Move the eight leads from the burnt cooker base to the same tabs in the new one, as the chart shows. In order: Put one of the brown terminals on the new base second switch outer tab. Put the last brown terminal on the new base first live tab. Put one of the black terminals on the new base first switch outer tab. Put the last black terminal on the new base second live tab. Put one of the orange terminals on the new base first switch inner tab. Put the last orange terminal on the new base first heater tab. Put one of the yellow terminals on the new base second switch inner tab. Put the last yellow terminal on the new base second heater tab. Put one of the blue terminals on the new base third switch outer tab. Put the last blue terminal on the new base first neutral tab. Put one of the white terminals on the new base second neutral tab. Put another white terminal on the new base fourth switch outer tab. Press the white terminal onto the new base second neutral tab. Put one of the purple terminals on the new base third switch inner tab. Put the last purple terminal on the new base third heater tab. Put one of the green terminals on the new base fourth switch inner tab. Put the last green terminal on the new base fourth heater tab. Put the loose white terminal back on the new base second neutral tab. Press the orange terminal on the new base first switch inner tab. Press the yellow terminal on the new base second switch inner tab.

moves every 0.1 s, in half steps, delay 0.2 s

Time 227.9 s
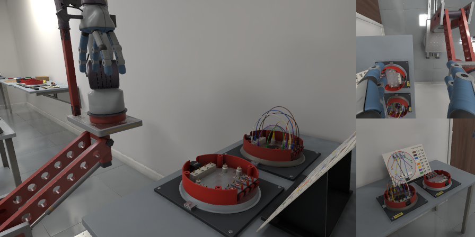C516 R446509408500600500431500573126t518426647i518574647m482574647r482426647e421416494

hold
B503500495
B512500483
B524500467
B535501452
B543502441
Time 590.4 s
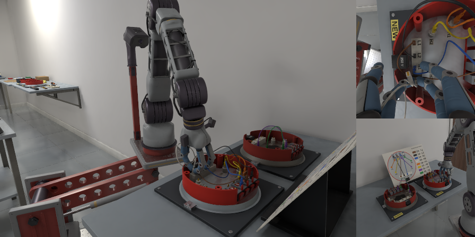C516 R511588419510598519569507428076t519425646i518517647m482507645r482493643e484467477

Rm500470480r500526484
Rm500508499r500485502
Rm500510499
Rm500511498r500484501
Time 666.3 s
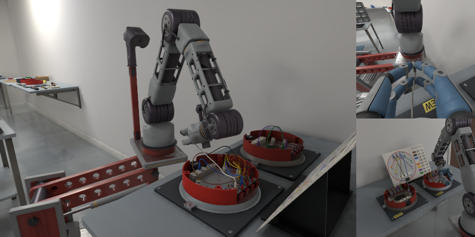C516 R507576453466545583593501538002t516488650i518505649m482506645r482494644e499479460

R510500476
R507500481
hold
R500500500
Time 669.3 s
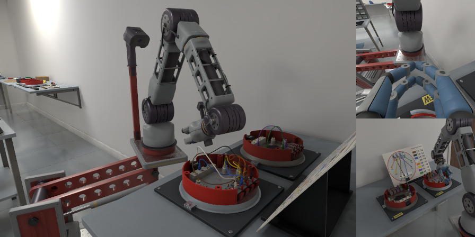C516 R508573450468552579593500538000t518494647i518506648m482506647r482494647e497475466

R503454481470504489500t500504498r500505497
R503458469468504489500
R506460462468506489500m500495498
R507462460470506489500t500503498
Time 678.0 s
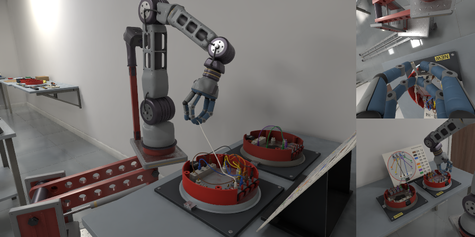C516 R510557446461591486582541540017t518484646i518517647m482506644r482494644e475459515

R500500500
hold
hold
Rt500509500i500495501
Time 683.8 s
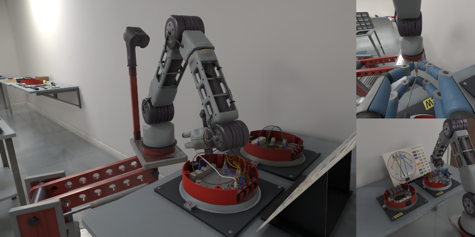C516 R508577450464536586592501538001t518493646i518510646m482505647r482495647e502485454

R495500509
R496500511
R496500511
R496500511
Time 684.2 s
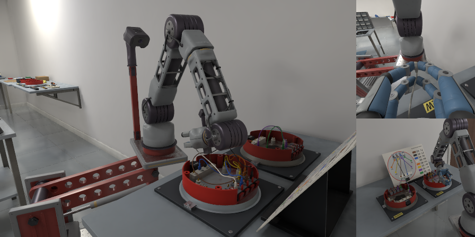C516 R507577452464536586592501538001t518493646i518510646m482505647r482495647e502484455

R495500509
hold
R500500502
hold
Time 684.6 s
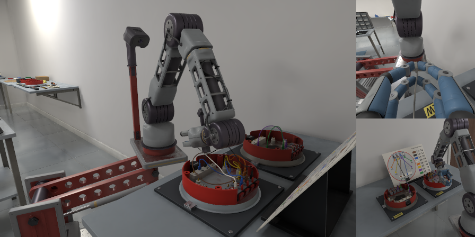C516 R506577454464536586592501538001t518493646i518510646m482505647r482495647e502483456

hold
hold
R498500502
R497500507
R497500507
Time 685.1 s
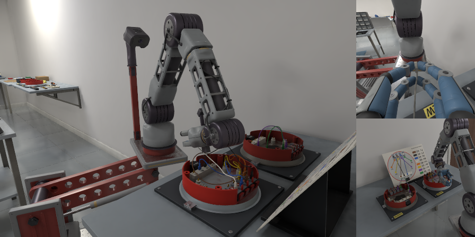C516 R506577454464536586592501538001t518493646i518510646m482505647r482495647e502483456

R497500507
R497500509
R497500509
hold
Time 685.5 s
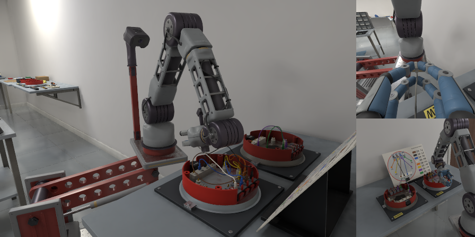C516 R506577455464536586592501538001t518493646i518510646m482505647r482495647e501482457

hold
hold
R498500502
R497500505
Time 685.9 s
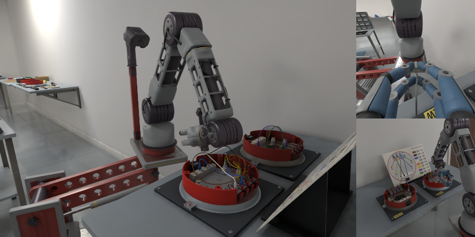C516 R506577456464536586592501538001t518493646i518510646m482505647r482495647e501482457

R497500507
R497500507
hold
hold
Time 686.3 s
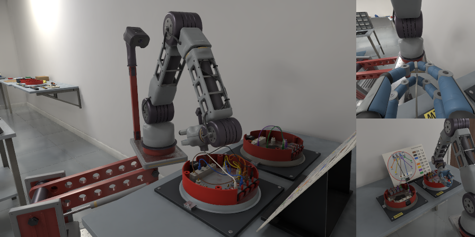C516 R505577457464536586592501538000t518493646i518510646m482505647r482495647e501482458

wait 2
R499500504
R497500507
hold
R499500504
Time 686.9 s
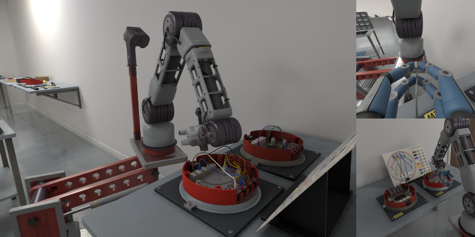C516 R505577457464536586592501538000t518493646i518510646m482505647r482495647e501482458

R499500504
hold
hold
R503500491t500515492i500478489m500477487r500523487
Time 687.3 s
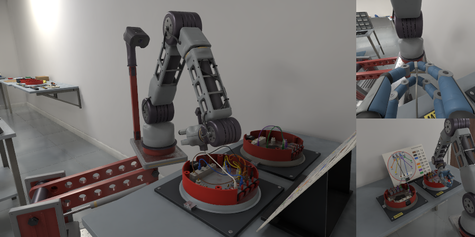C516 R505577457464536586592501538000t518493646i518510646m482505647r482495647e501481458

R508500478t500519490i500472485m500471483r500528483
R512500474t500520489i500471484m500471482r500529482
R510500474
R505500483
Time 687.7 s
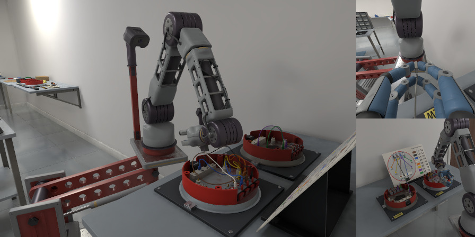C516 R506577454464536586592501538000t518494646i518510646m482505647r482495647e502483456

hold
hold
R502492498493500497500
R505484493484500493500
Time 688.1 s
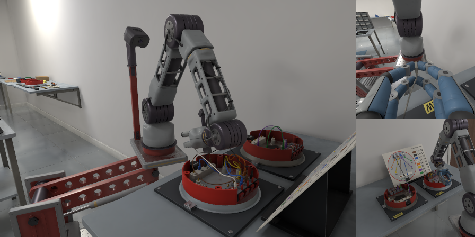C516 R507577452464536586592501538000t518494646i518510646m482505647r482495647e502484455

R504478489476500490500
R506474487470500489500
R506470487467500487500
R506470487467500487500
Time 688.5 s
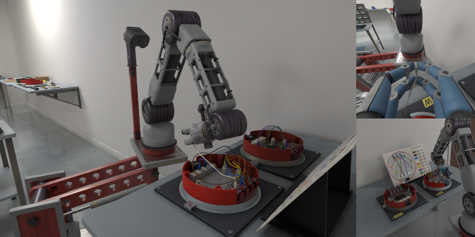C516 R508574450466549580592501538000t518494646i518510646m482505647r482495647e498477463

R506472487467500487500
R506472487467500487500
R506472487469500487500
R506474487469498485500
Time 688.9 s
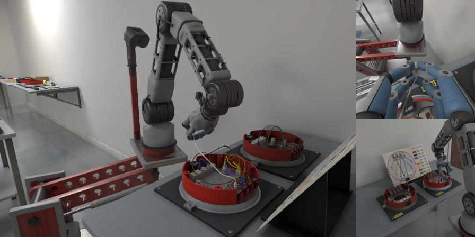C516 R510568446472571565593501538000t518494646i518510646m482505647r482495647e492469477

R507478484467498485500
R507484483467500487500
R508490478467500487500
R510494476467500487500
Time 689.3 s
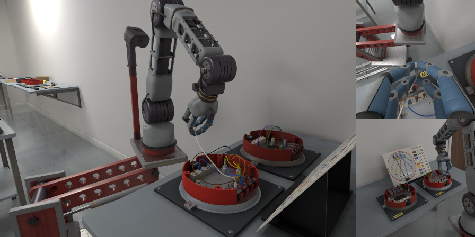C516 R511563442480587546592501538000t518494646i518510646m482505647r482495647e486463490

R510498476467500487500
R510500476467500487500
R510500474467500485500
R510500474467500485500
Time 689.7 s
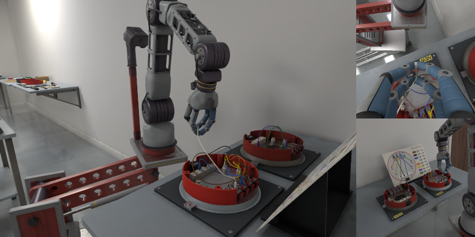C516 R514563436489597523592501538000t518494646i518510646m482505647r482495647e481461499

R510500474467500487500
R510500476467500487500
R508500478474500490500
R507500483481500493500
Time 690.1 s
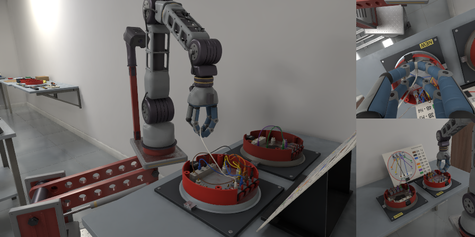C516 R516563430500600499593501538000t518494646i518510646m482505647r482495647e477459508

R505500491489500496500i499471483
hold
hold
Rt500501498i499491495m500491494r500510494
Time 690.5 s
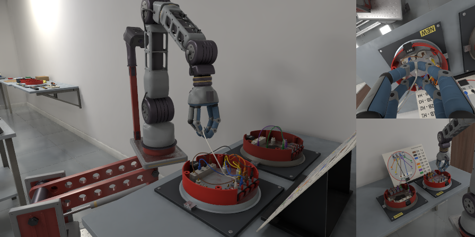C516 R518563427504599487593501538000t518494646i518510646m482505647r482495647e476459511

Rt500492498i500505499m500500498r500500498
Rt500493498
Rt500493498i500505499m500498498r500502498
Rt500491501i500507501m500496497r500504497
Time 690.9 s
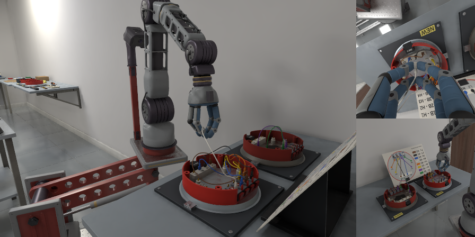C516 R518563427504599487593501538005t518489645i518510645m482506646r482494646e476459511

Rt500495502
Ri500504502
Rt500501501
Rt500501501
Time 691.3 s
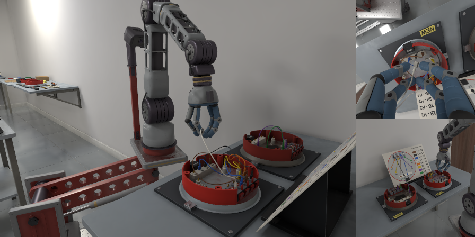C516 R518563427504599487593501538021t518481646i518517646m482506645r482493645e476459511

hold
hold
hold
hold
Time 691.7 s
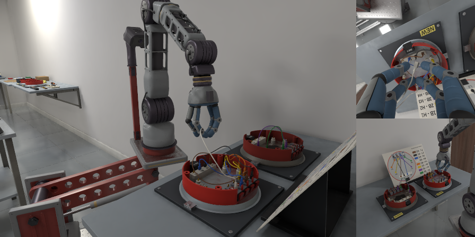C516 R518563427504599487593501538021t518482647i518518647m482506645r482493645e476459511

R501508492498504498500
R501518482495510497500
R503526473493516497500
R503528471491518497500
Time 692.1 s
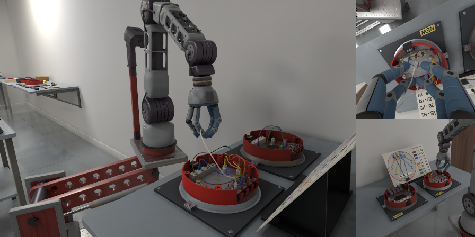C516 R518564426505599486593500536021t518482647i518518647m482506645r482493645e477459509

R504526475493516497500
R502520479495514497500
R502510487
R499502496498502500500
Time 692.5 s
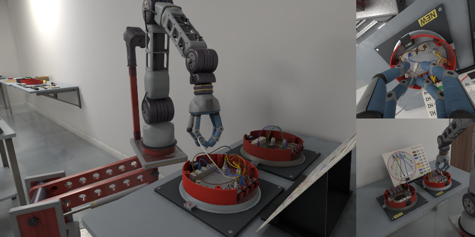C516 R519570420505598481597500524021t518482647i518518647m482506645r482493645e479460504

R500500500
hold
hold
hold
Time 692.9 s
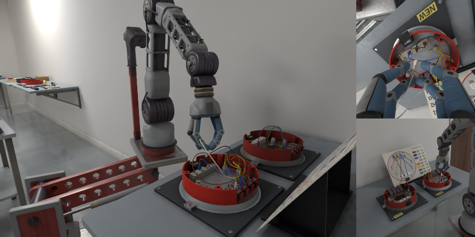C516 R519571419505598479598500522021t518482647i518518647m482506645r482493645e479460504

hold
hold
R498488502504500499500
R497474505506498501500
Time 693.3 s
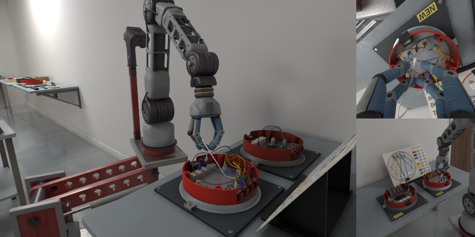C516 R519571419505598479598500522021t518482647i518518647m482506645r482493645e479460504

R496466511509494503500
R495464517511492502500
R491468528513490502500
R490476536511490504500
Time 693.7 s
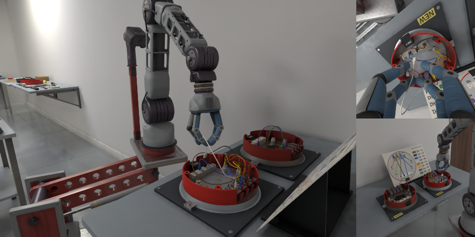C516 R518565421504599484597500525021t518482647i518518647m482506645r482493645e478459506

R489484541509490507500
R487488543508490509500
R489494544503492516500
R492498546496494521500
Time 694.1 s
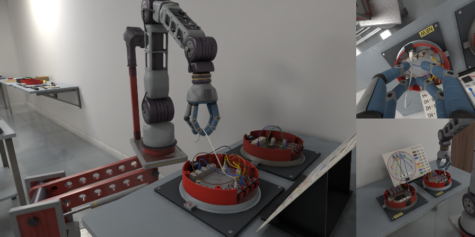C516 R515560429502600492595501532021t518482647i518518647m482506645r482493645e475459512

R494502546492496526500
R493502542491498530500
R496500533489498530500
R495496527491500528500
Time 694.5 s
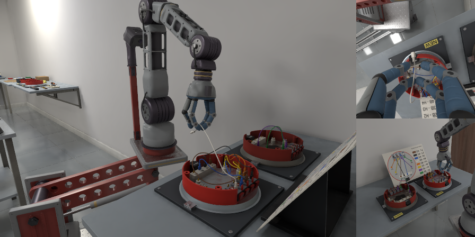C516 R513560439485598488592518535021t518482647i518518647m482506645r482493645e473459517

R496494521492502522500
R498494513493502516500
R499496506497500509500
hold
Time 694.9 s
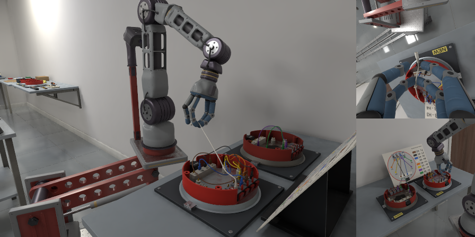C516 R511559444467593481587537533021t518482647i518518647m482506644r482494644e473459517

hold
hold
hold
hold
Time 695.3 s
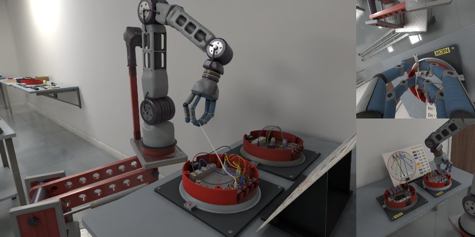C516 R511558444465592480586540533021t518482647i518518647m482506644r482494644e473459517

hold
R499498504500500502500
R497496509502502502500
R497496509504502501500
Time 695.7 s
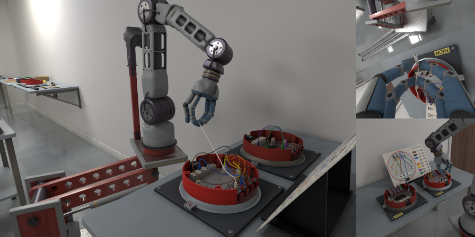C516 R511558444465592480586540533021t518482647i518518647m482506644r482494644e473459517

R497496507504502501500
hold
R498498502
hold
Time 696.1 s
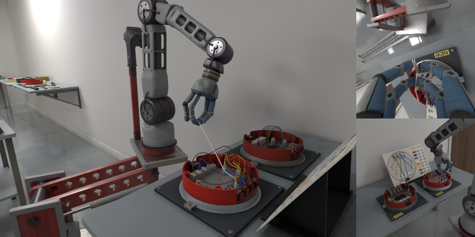C516 R511557446464592483586540533021t518482647i518518647m482506644r482494644e473459517

hold
hold
R502500500507502503500
R502498498511506504500
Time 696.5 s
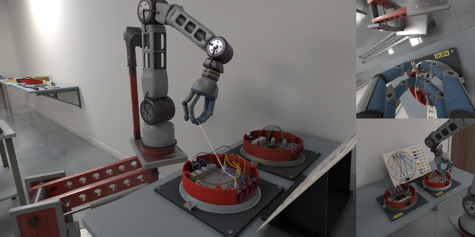C516 R511557446464592483586540533021t518482647i518518647m482506644r482494644e473459517

R502498498513508504500
R502498498513506504500
hold
R502498500502502502500
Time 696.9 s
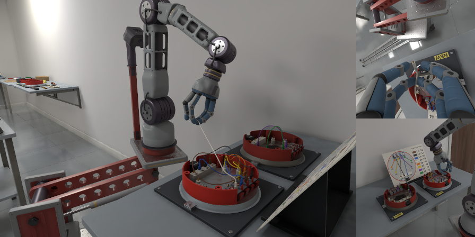C516 R511557446461592492586540532021t518482647i518518647m482506644r482494644e477459513

R500498500
hold
hold
hold
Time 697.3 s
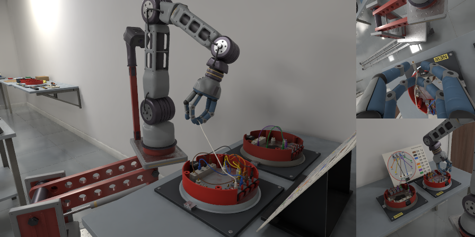C516 R511557446459591495586540532021t518482647i518518647m482506644r482494644e478459512

hold
R500500500504502501500
R500500500509504503500
R502500498511504504500
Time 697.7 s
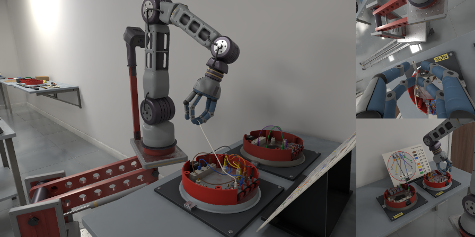C516 R511557446459591495586540532021t518482647i518518647m482506644r482494644e478459511

R502498498509504505500
hold
R500498500502500500500
hold
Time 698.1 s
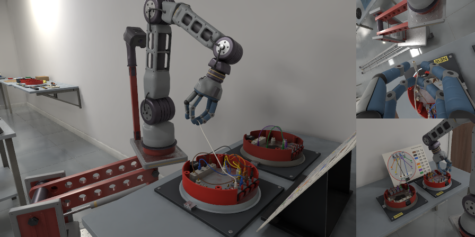C516 R511557446457590502586540532021t518482647i518518647m482506644r482494644e481459508

R500500500
hold
hold
Rt500505500i500495500
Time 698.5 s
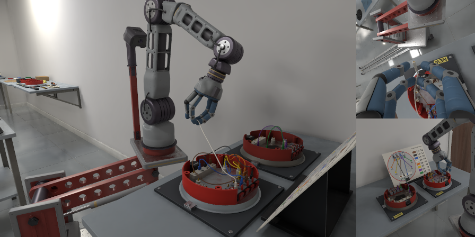C516 R511556446457590503586540533021t518482647i518518647m482506644r482494644e481459508

Rt500511499i500494500
Rt500511499i500493500
Ri500493499
Ri500493499
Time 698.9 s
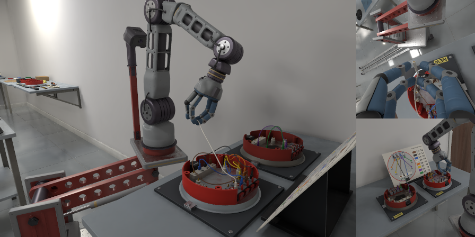C516 R511557446457590503586540533010t518489646i518514647m482506644r482494644e481459508

Rt500503500i500491498
Rt501505499i500491497
Rt501507498i500489496
Rt501509496
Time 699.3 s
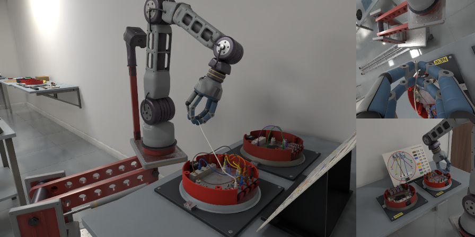C516 R511557446457590503586540533003t518492647i518510647m482506644r482494644e481459508

Rt500510494i500489495
Rt500510493
hold
Rt499498501i500498499m500503502r500497502
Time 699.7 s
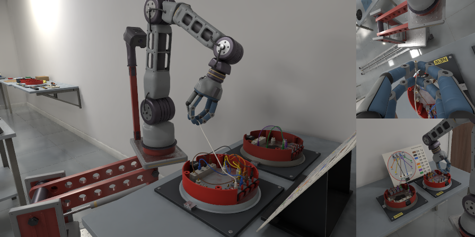C516 R511557446457590503586540533001t519494646i518511647m482506644r482494644e481459508

Rt499496502m500500502r500500502
hold
Rm500497501r500503501
Rm500496501r500504501
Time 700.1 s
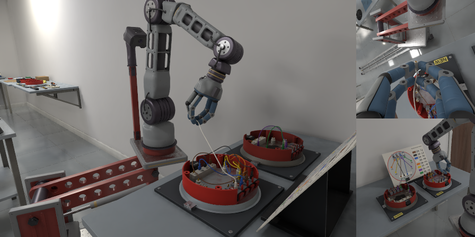C516 R511557446457590503586540533004t518491647i518511647m482507646r482492646e481459508

Ri500499500m500495500r500505500
Rm500494500r500506500
Rt500504499i500495498m500494497r500506497
Rt500508497i500489495m500489494r500511494
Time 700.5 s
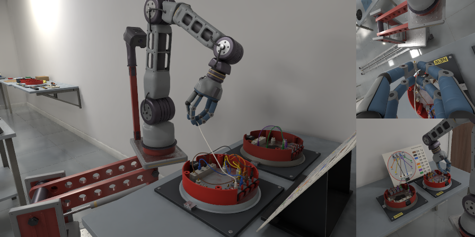C516 R511557446457590503586540533005t518490647i518511647m482506648r482494648e481459508

Rt500511495i500484493m500484491r500516491
hold
hold
hold
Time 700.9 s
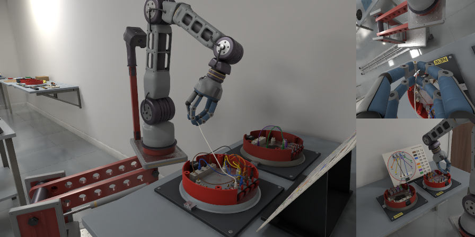C516 R511557446457590503586540533001t518492646i518509646m482505647r482495647e481459508

hold
hold
R500506500508502501500
R498512500518504501500t500508497i500487495m500485493r500514493
R496518499527504501500m500486493
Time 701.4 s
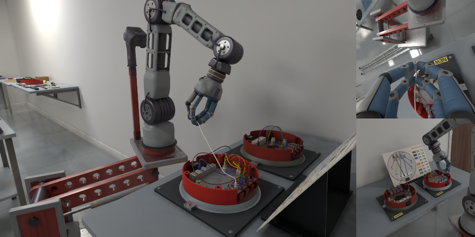C516 R511557446457590503586540533001t518492646i518509646m482505647r482495647e482460507

R496522501531506501500
R496526501533506500500
R494526503535506500500r500513494
R494526501535506500500
